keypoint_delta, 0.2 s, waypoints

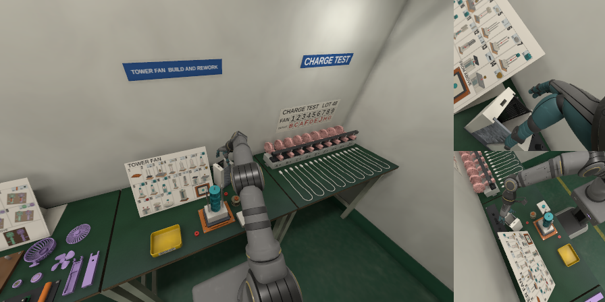R -22 576 679, -1 100 0, -66 0 75, 81, tips 13 -11 103, 20 89 104, 5 90 105. Base. Camera 776, 0 60 80, 100 0 0

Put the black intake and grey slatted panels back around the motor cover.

R501525500t500500500i500500501m500500500 B500500500
